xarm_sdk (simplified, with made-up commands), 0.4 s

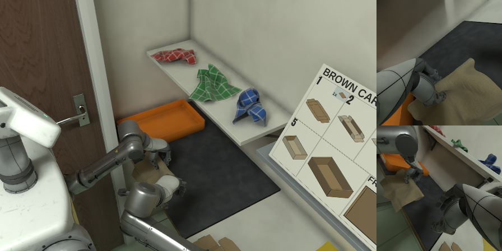R 436 83 151, 21 12 -97, 85 47 24, 41, tips 14 22 135, 25 79 135, 6 79 135, -11 80 131. L 525 326 47, 0 0 -100, -100 2 0, 11, tips 16 -32 133, 25 -59 135, 6 -60 135, -12 -62 131. Base. Camera 96 -624 1108, 39 67 -64, 86 -51 -1
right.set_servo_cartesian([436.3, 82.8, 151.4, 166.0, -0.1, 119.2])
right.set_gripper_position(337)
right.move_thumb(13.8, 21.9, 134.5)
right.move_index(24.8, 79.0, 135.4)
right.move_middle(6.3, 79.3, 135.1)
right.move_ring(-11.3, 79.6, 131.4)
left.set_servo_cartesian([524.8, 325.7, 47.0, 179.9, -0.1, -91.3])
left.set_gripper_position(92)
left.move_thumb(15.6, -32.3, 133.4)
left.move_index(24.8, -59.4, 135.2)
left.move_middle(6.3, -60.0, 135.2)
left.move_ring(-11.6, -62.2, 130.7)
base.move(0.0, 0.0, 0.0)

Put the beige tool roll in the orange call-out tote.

right.set_servo_cartesian([436.3, 82.7, 151.3, 166.0, -0.1, 119.2])
right.set_gripper_position(333)
right.move_thumb(13.8, 21.8, 134.1)
right.move_index(25.1, 78.9, 135.5)
right.move_ring(-11.3, 79.8, 131.5)
left.set_servo_cartesian([525.4, 325.2, 57.4, 179.9, -0.1, -91.3])
left.set_gripper_position(0)
left.move_thumb(16.6, -48.1, 129.6)
left.move_index(23.8, -50.0, 132.3)
left.move_middle(6.4, -53.7, 133.5)
left.move_ring(-11.6, -61.8, 130.5)
base.move(0.0, -0.2, 0.0)
